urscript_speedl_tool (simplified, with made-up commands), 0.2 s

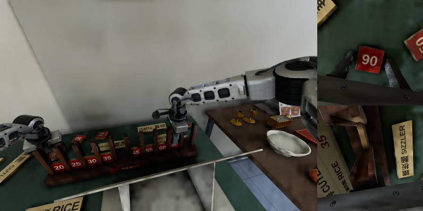R 71 409 388, -1 100 0, -23 0 97, 9. L -478 481 371, -11 98 18, 84 0 55, 66. Base. Camera 497, 0 51 86, 100 0 0

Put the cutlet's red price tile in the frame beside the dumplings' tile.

right: speedl(in_tool([-0.001, 0.000, 0.003, 0.00, 0.00, 0.00]), a=5)
right: rq_move(186)
left: speedl(in_tool([0.000, 0.000, 0.000, 0.00, 0.00, 0.00]), a=5)
left: rq_move(171)
set_base([0.000, 0.000, 0.00])
